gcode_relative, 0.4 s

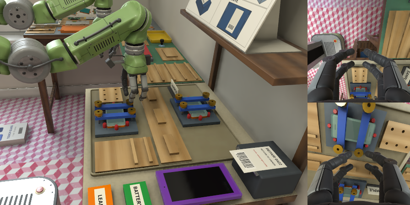R 575 -80 83, 0 0 -100, -21 98 0, 31, tips 18 -23 147, 18 23 147, -18 23 147, -18 -23 147. L 501 217 120, 0 0 -100, 100 -4 0, 21, tips 19 19 147, 18 -18 146, -18 -18 146, -18 18 146. Base. Camera 461 -825 512, 21 83 -52, 98 -21 5

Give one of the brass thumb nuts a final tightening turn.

T1 G91 G1 X-64.5 Y9.1 Z1.9 A0.3 B-0.2 C30.5 S30.3
T2 G91 G1 X-0.3 Y0.1 Z0.2
